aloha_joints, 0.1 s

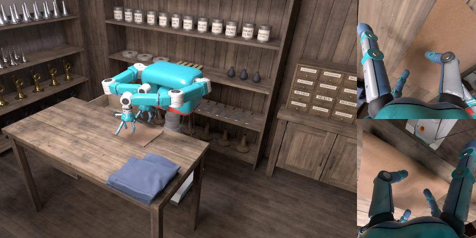R joints 87 24 -65 107 88 -99 23, 355 -4 872, -1 -1 -100, 24 97 -1, 50, tips 0 -31 123, 96 0 109, 0 32 123, -96 0 108. L joints 99 18 -77 61 -84 89 -41, 524 -7 875, 0 0 -100, -24 -97 0, 50, tips 0 32 123, 94 0 111, 0 -32 123, -96 0 109. Torso joints 335. Base. Camera 1594 943 1774, -76 -42 -50, -50 86 3
[1.724, 0.312, -1.344, 1.073, -1.471, 1.546, -0.708, 0.40, 0.000, 0.032, 0.123, 0.094, 0.000, 0.111, 0.000, -0.032, 0.123, -0.096, 0.000, 0.109, 1.522, 0.422, -1.133, 1.861, 1.531, -1.721, 0.396, 0.39, 0.000, -0.031, 0.123, 0.096, 0.000, 0.109, 0.000, 0.032, 0.123, -0.096, 0.000, 0.108, 0.335, 0.000, 0.000, 0.000]

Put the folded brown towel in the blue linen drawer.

[1.716, 0.310, -1.348, 1.076, -1.476, 1.539, -0.707, 0.40, 0.000, 0.032, 0.123, 0.097, 0.000, 0.108, 0.000, -0.032, 0.123, -0.096, 0.000, 0.109, 1.514, 0.419, -1.141, 1.861, 1.522, -1.714, 0.396, 0.40, 0.000, -0.032, 0.123, 0.096, 0.000, 0.108, 0.000, 0.032, 0.123, -0.095, 0.000, 0.109, 0.335, 0.000, 0.000, 0.000]
